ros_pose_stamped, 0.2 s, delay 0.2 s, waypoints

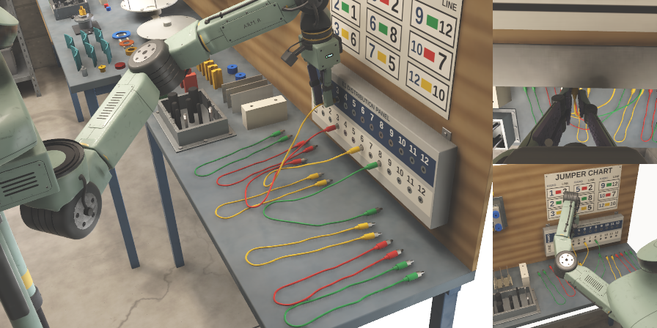R 831 29 192, 11 -1 -99, -8 -100 0, 10. Base. Camera 177 -955 829, 34 75 -56, 88 -46 -9
pose: {position: {x: 0.8308, y: 0.0289, z: 0.1925}, orientation: {x: 0.998, y: -0.039, z: 0.057, w: 0.001}}
gripper: {position: 0.0105}
base: {forward: 0.0000, left: 0.0000, turn_left: 0.000}

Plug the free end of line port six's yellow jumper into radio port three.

pose: {position: {x: 0.8299, y: 0.0282, z: 0.1926}, orientation: {x: 0.998, y: -0.040, z: 0.055, w: 0.001}}
gripper: {position: 0.0177}
base: {forward: -0.0006, left: 0.0002, turn_left: 0.000}
